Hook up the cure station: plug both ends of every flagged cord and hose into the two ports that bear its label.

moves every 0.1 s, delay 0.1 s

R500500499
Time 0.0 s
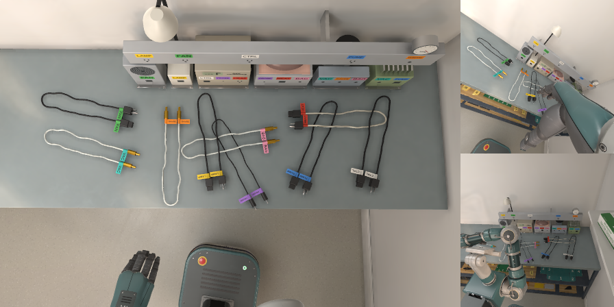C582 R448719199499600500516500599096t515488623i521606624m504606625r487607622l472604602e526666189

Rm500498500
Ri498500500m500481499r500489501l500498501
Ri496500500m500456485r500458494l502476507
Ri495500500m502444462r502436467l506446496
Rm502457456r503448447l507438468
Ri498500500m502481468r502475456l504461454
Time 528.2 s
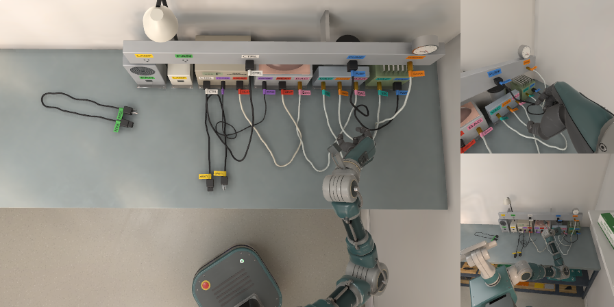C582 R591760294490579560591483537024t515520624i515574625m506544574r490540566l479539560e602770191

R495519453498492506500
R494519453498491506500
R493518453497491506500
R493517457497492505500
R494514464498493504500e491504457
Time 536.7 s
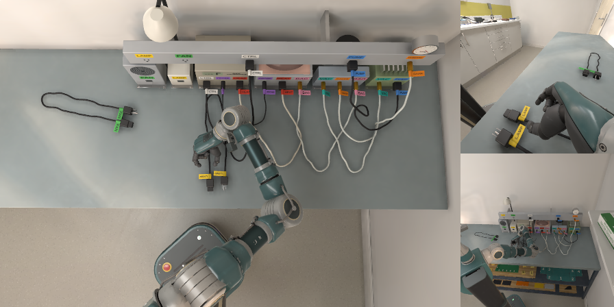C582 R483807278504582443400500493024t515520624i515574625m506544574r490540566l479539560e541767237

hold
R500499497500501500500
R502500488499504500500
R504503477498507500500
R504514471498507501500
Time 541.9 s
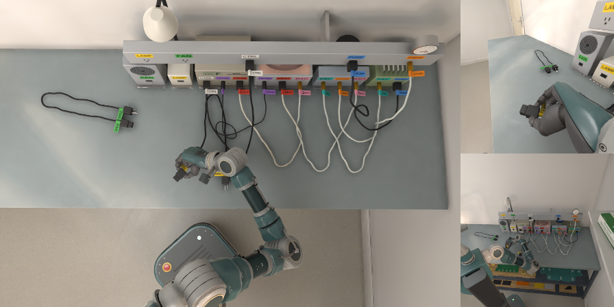C582 R462801271455578457431500572009t515531624i515565625m507545563r490543556l478542551e543780206

R489491512500519501500
R489494513500519501500
R488496513500519501500
R488497512500519500500
R488499511500519500500
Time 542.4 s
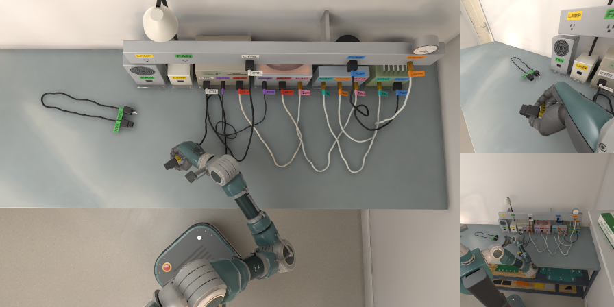C582 R456797279442578475460500592009t515531624i515565625m507545563r490543556l478542551e539784203

R488500512500520501500
R488501512500519501500
R488501511500519500500
R488501512500519500500
R488501512500519500500
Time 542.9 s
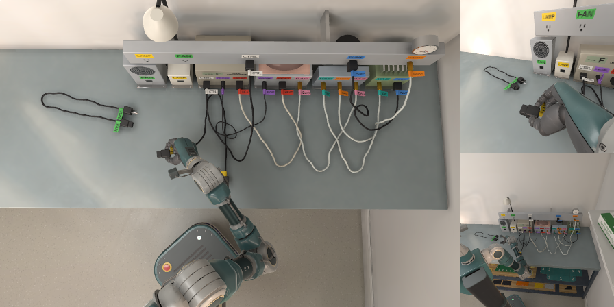C582 R450798286436577496494500600009t515531624i515565625m507545563r490543556l478542551e527793200

R490500512501519500500
R493500512501520500500
R497500513500520500500e477508501
R501501513500519500500e493502509
R503501514500519500500e494502511
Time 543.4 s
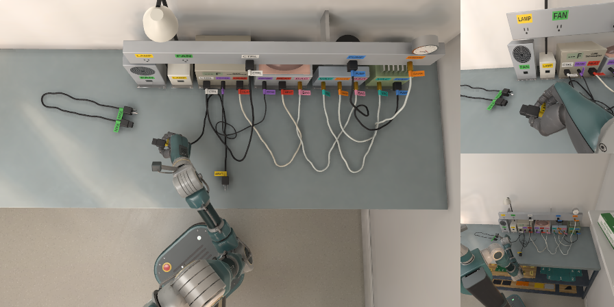C582 R446798294438576519530500595009t515531624i515565625m507545563r490543556l478542551e508801198

R503501514500519500500e489502512
R501499514500519500500e485502513
R501500514500519500500e486502515
R501500514500519500500e486501517
R502501514500519499500e487500520
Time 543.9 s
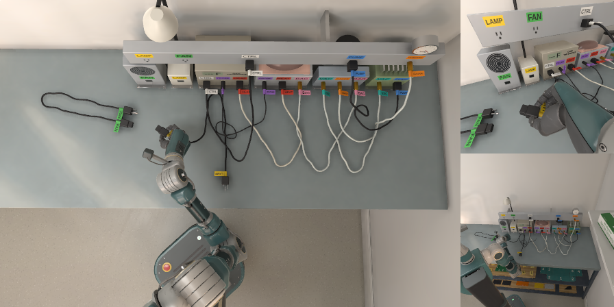C582 R448799304449576539561500579009t515530624i515565625m507545563r490543556l478542551e503802205

R502500514500519499500e486499521
R502500514500519500500e479500518
R501500515500519500500e476499518
R501501514500519500500e482496522
R503503515499519499500e482495523
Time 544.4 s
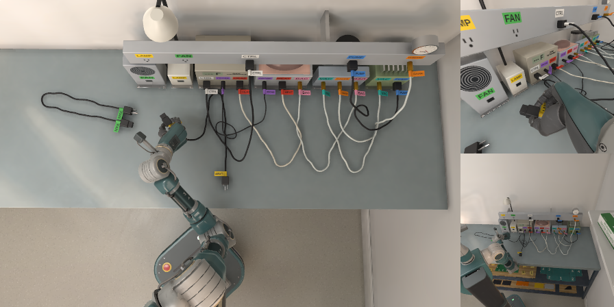C582 R449799313466577555585500553009t515530624i515565625m507545563r490543556l478542551e493801215

R506505516498519499500e477495520
R506508517497519499500
R507509517497519499500
R508509518497518499500
R509510519497518500500t503533486
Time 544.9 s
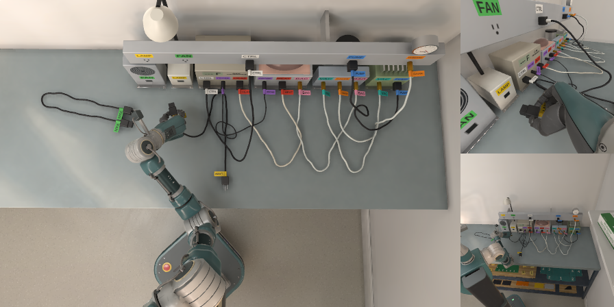C582 R453803323488579560598500520009t515530624i515565625m507545563r490543556l478542551e480798225

R508512526497517500500
R506512533497514500500
R503510533498508500500
R501507526500503500500
R501503514
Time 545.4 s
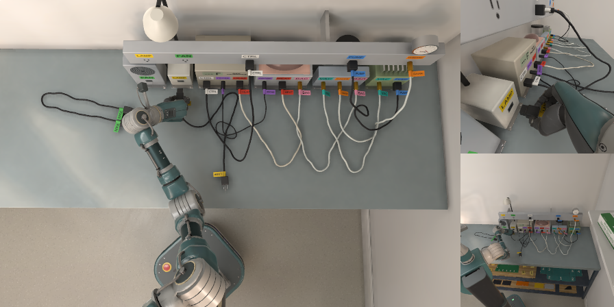C582 R457810339502582557600500496009t515530624i515565625m507545563r490543556l478542551e469790239

hold
hold
hold
R499499503
R499499508500500501500
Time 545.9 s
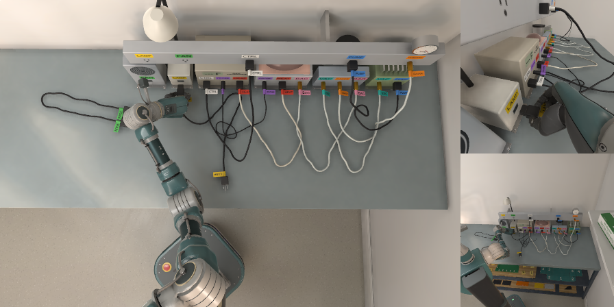C582 R457811341502582557600500496009t515530624i515565625m507545563r490543556l478542551e468788241

R499499507
R500499503
R500499501
R500498501
R500499501
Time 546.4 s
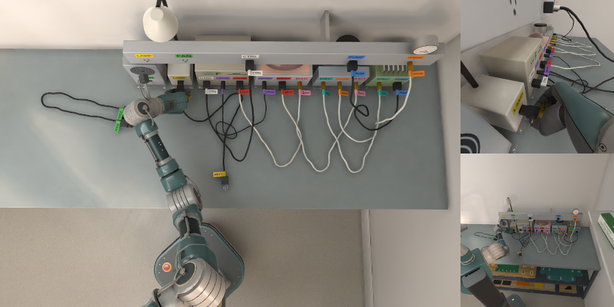C582 R457811344502582557600501496009t515530624i515565625m507545563r490543556l478542551e467786244

R500499501
hold
R500499499
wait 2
R499499500
R498499502501500500500
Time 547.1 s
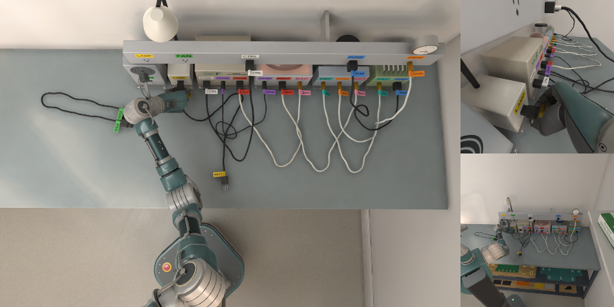C582 R457811345501582557600501496009t515530624i515565625m507545563r490543556l478542551e467786244

R498499505
R496499507
R495499508
R495499509
hold
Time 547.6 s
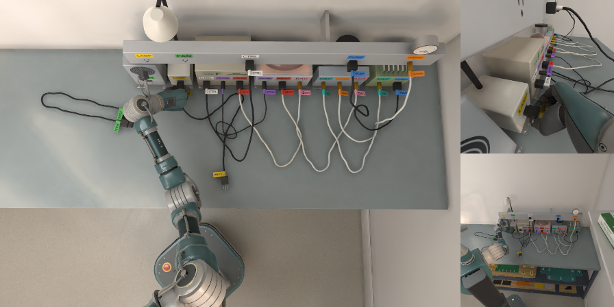C582 R457811347502582558600501495009t514531624i515565625m507545563r490543556l478542551e465784246

hold
R497499505
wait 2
R499499501t506530487i506466485
R501499498t505522492i505474491
R501499498t501508498i501491498
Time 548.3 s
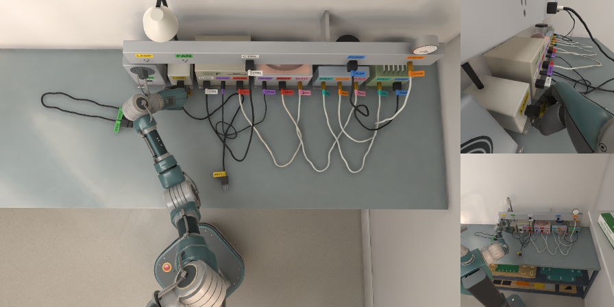C582 R457810348502582558600501495008t513532624i515566625m507545563r490543556l478542551e465784247

Rt499500500i499501500
R499499500t498499500i498501500
Rt499499500i499501500
Rt500498500i500501500
Rt500492500i500504500m500500502r500499501l500499501
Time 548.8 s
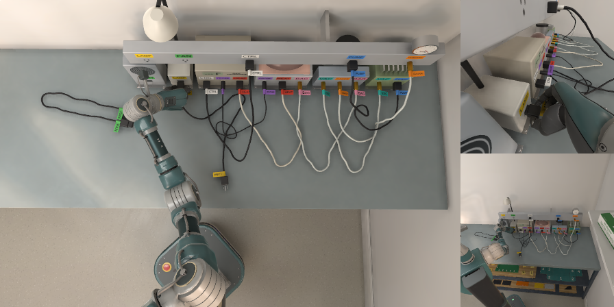C582 R456811348502582558600501496012t513530624i515569626m507545563r490543556l478542551e466784246

Rt502490500i501508499m500499506r500499502
Ri501506499r500498506l501498505
Ri501502500m500500506r500499504l501499504
R500499498500500499500i500498500m500500506r500498507
R499499499498498494500r500499505l501498503
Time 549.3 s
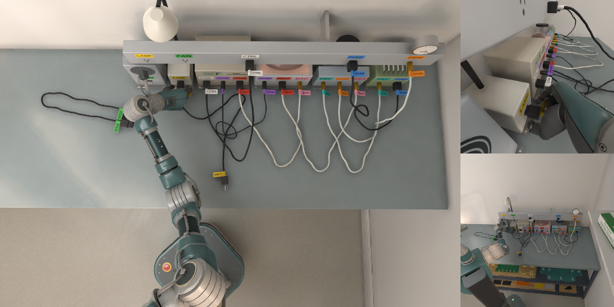C582 R457811348501581558600501496024t514520624i515576625m507544569r490541560l479540555e466785246

R499499499496496488500l501499503
R499499499495496485500r500500502
R498499498495496485500l500500501
R498499498495496485500l500500501
R498500498495496485500
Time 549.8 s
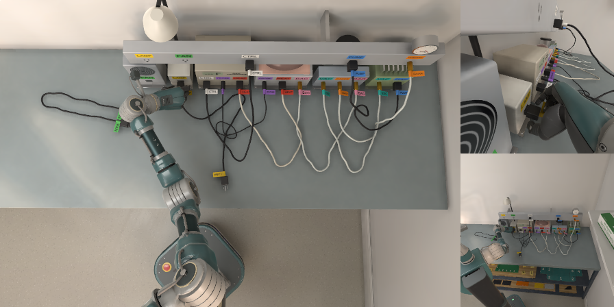C582 R456811347515584553598481502024t514520624i515574625m507544574r490540566l479539558e465782248

R498499498496496485500
R498499497497496485500m499500501l500501501
R498501493497497484500
R498501490497497484500t501502500i500498500
R498501488498498486500t501504500i500496500
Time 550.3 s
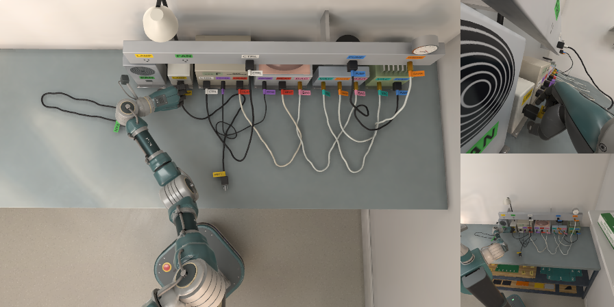C582 R456811346536580548588454511024t514520624i515574625m506544574r490540566l479539559e463780250

R499501488498498488500
R499501492499499492500t500503500i500496500
Rt500503500i500496500
Ri500496500
Rt500503500i500496500
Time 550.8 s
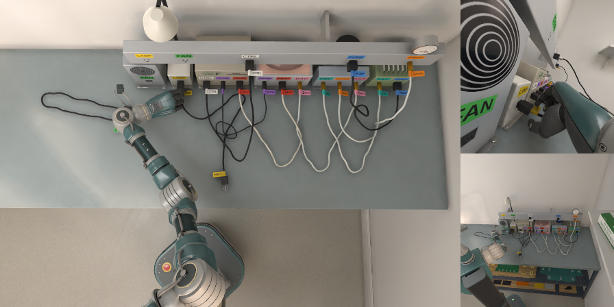C582 R456812342548574547578439515017t515524624i516570625m506544574r490540566l479539560e462781249

Rt500501500i500499500
Rt500507499i500493499m500500499r500500499l500500499
Rt501517496i502483495m500500497r500500497l500500497
Rt502527490i504473489
Rt502523492i503478491m500500497r500500497l501500497
Rt499492503i499507503m500500502r500500502l500500502
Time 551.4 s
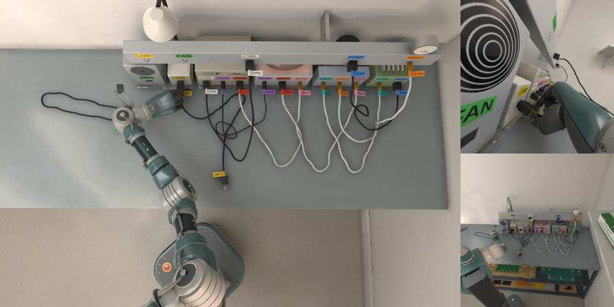C582 R456812342548574547578440515000t516539621i517554622m506544572r490540563l478539557e462781249

Rt499495502i499505502m500500501r500500502l500500501
Rt499494502i499505502m501500500r500501500
R500499502t500501500i500499500m500500498l500500499
R499499506i500498500m500500498
R497499508
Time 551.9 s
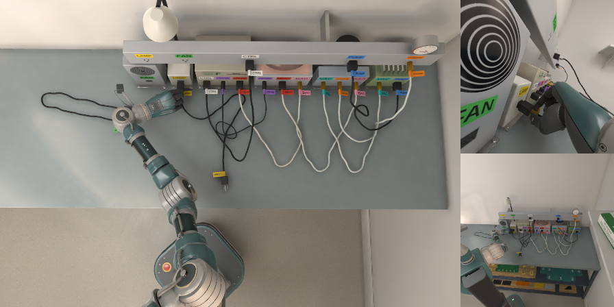C582 R456812342548574547578440515000t515536623i516557623m507544572r490541563l478539558e462781249

R496500511
R497501513t500502500
R496501514t500501500
R496502516i501496499
R496502517
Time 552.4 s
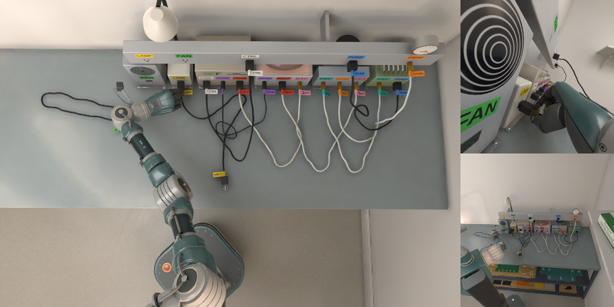C582 R456812343550574545578439513000t516539623i516559624m506544571r490541563l478539557e458777251

R496504514
R496505514
R496505514
Ri501493499
R502501509
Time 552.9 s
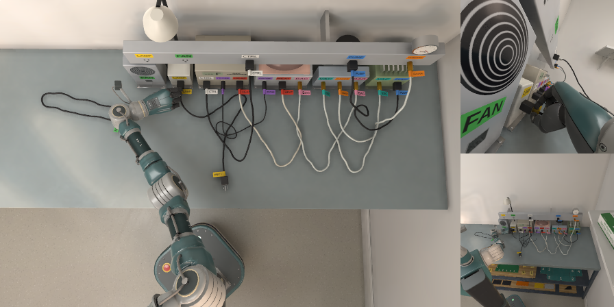C582 R454812344550574545578439512000t516539623i515563625m506544571r490541563l478539557e455773253

R507497503
R507498500
R504499498
R502500498t500501500
R501500498
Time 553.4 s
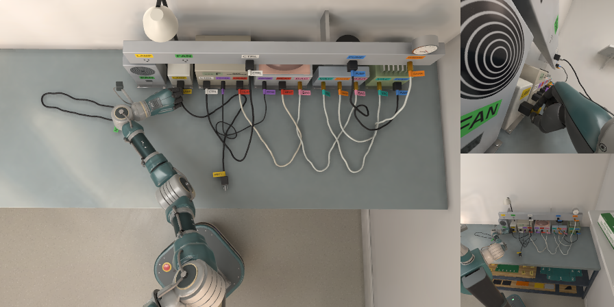C582 R456811344548574547578440514000t516538623i516556624m506544570r490541563l478539557e461780250

hold
hold
Rt500501500i500499500
Rt500501500i500501500
Rt500499500
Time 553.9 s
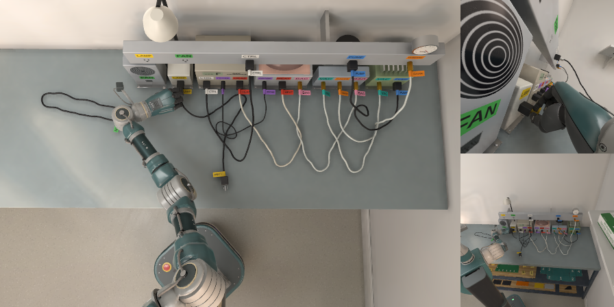C582 R456811344548574547578440515000t516538623i516556624m506544570r490541563l478539557e462780250

Rt500498500i500502500
Rt500497500i500503500
Rt499496500i499503500
Rt499495500i499505500
Ri499503500
Rt500496501i500504501m500500502r500500502l500500501
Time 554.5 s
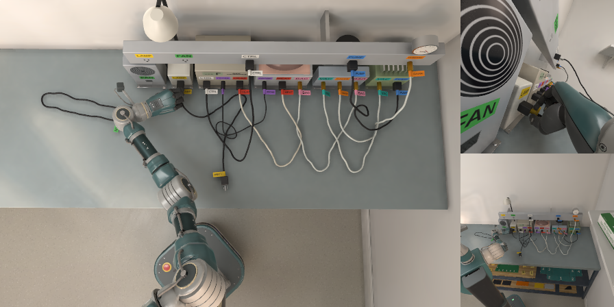C582 R456811344548574547578440515003t516534623i516560624m506544571r490541563l478539557e462780249

Rt500496501i500503501l500500502
R497494494501499501500t499492501i499508501m500500502
R492485487502498504500t499490500i499510500m500500502r500499502e510509494
R491480480504496508500l501500501e516515488
R494479476506494511500t500495500i500505500
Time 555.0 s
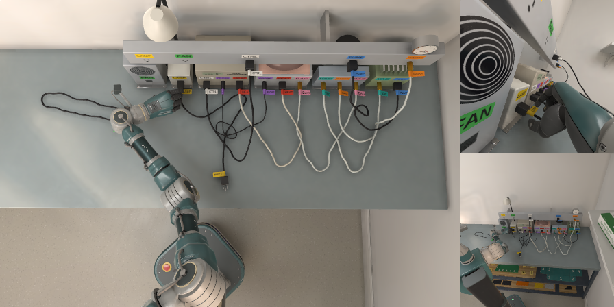C582 R453806339542575551581444516021t515522624i515572625m506544574r491540566l478539559e466784246

R499482475506491512500
R505483478504487510500
R510484482502483507500
R512486485501482504500
R512488485500482503500
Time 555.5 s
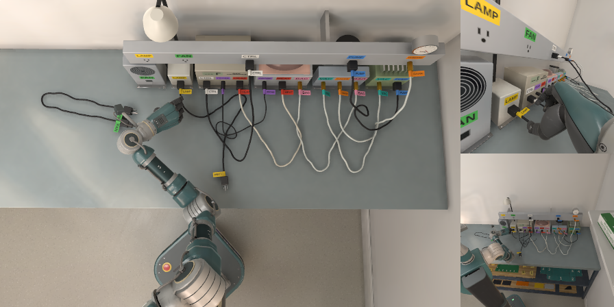C582 R455799330517577561584456532024t515520624i515574625m506544574r491540566l479539560e480793236

R512490485500482503500
R512491486499481503500e547501487
R513491486499481502500e548497488
R513491487499481502500e546494486
R512492486499482503500e545490485
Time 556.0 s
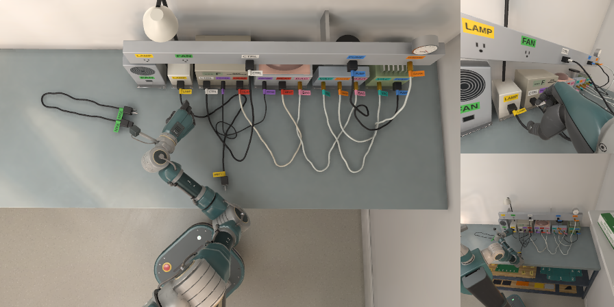C582 R460794323491579561570461560024t515520624i515574625m506544574r491540566l479539560e504795228

R512493486498482503500
R512494487498481502500
R512494487498481502500
R512494487498481502500
R512494487498482502500
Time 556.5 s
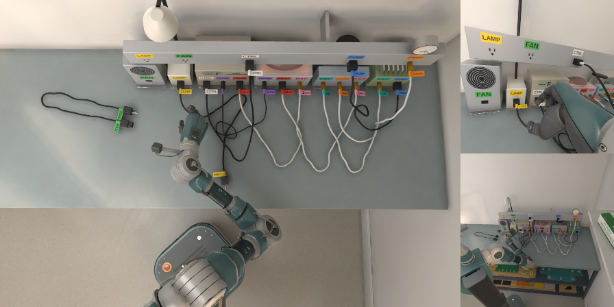C582 R466791316468580551547467582024t515520624i515574625m506544574r491540566l479539560e528788220

R512495488498482502500e543467489
R511495488498481501500
R511496488497481501500
R511497487497481501500
R511498488497482501500
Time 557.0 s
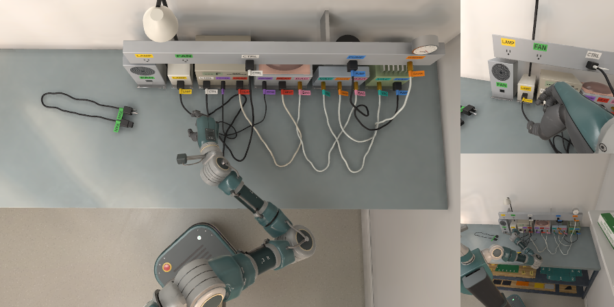C582 R472788309451581533516472595024t515520624i515574625m506544574r491540566l479539560e550770214

R510498488497482501500e527452499
R509498488497481501500e522453502
R509499489497482500500e517455505
R508499490497484500500e512461506
R507500491497486500500e506476504
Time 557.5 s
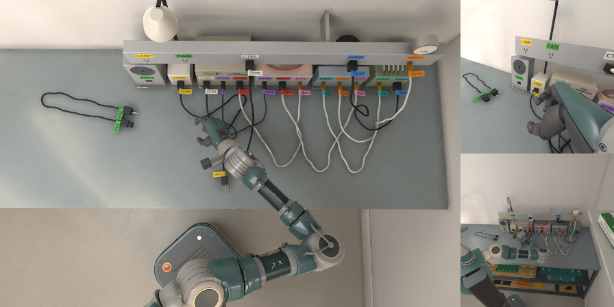C582 R477788302443582510484477596024t515520624i515574625m506544574r491540566l479539560e564746213

R507501491497485500500e502493499
R507500490497484500500e497512495
R507500489497482500500e493528493
R507501488497481499500e489536495
R507502488498481499500e486535499
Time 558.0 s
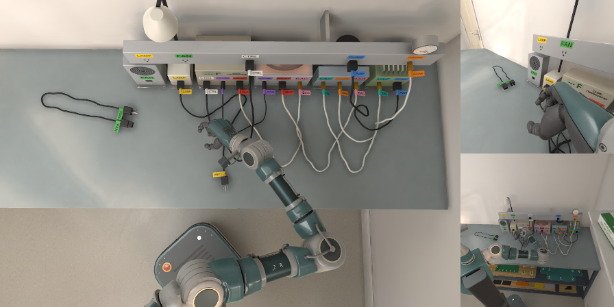C582 R482788297443582489457482588024t515520624i515574625m506544574r491540566l479539560e564745212

R507503488497481499500e485530504
R508504487497481499500e489518510
R508504488497481498500e494505514
R508504488498481498500e497497517
R507505488498481498500
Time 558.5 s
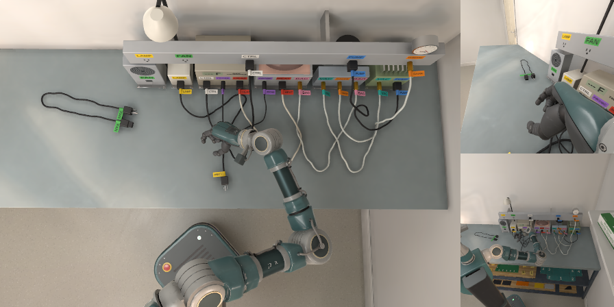C582 R487790290453582466428487568024t515520624i515574625m506544574r491540566l479539560e559757214

R507506488497481497500
R507506488497481497500
R507507487498481497500
R507508487499481497500
R507509487499481497500
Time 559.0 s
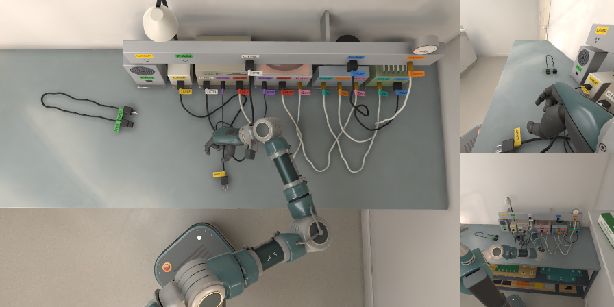C582 R492794283472582450408493539024t515520624i515574625m506544574r491540566l479539560e558754223

R507510488498482497500
R506514491498482497500e495488522
R506519496499482497500e493487525
R505520500499484498500
R504518503500487498500
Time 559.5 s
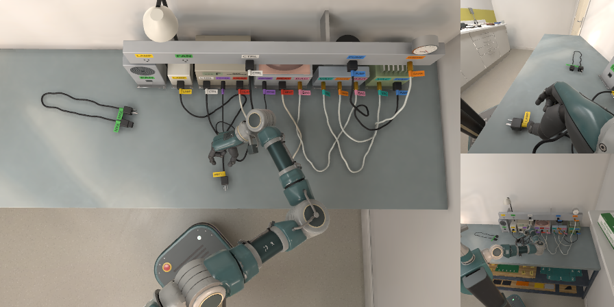C582 R497802279495581442400499507024t515520624i515574625m506544574r491540566l479539560e555749233

R503512502500492498500
R501504500
hold
hold
R500505490500501501500
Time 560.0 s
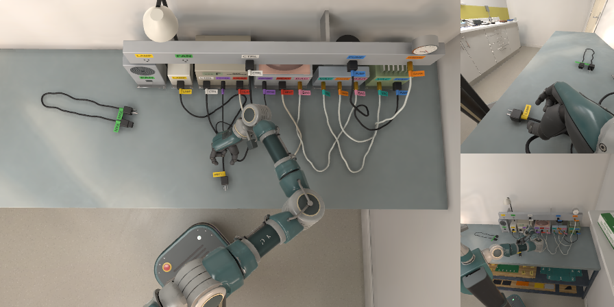C582 R498806280502581441400500497024t515520624i515574625m506544574r491540566l479539560e552747240

R501512480
R501519472500500501500
R501523471500500502500e506510480
R500522478
R500518488
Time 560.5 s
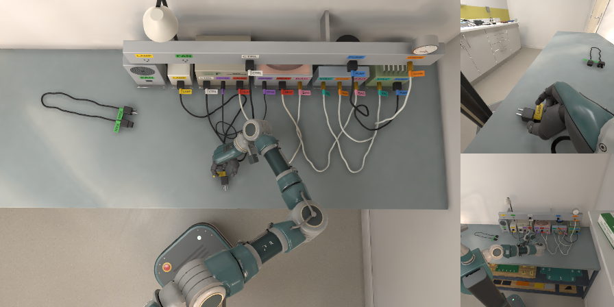C582 R498815268500581441400498498024t515520624i515574625m506544574r491540566l479539560e555751232

R499511495
hold
R500500499
Rt500503500i500498500
Rt500505500i500496500
Rt500505500
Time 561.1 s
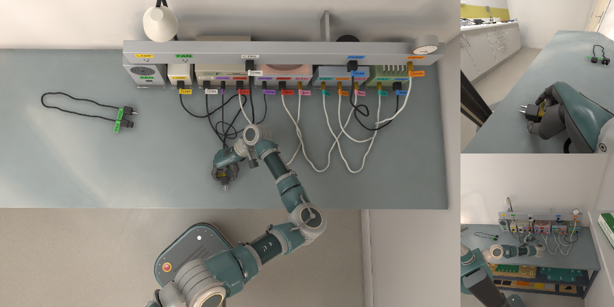C582 R498819267500581441400498498022t515521624i515573625m506544574r491540566l479539560e555753230

Rt500504500i500496500
Rt500504500i500496500
Rt500504500i500496500
Rt500504500i500496500
Rt500504500i500496500
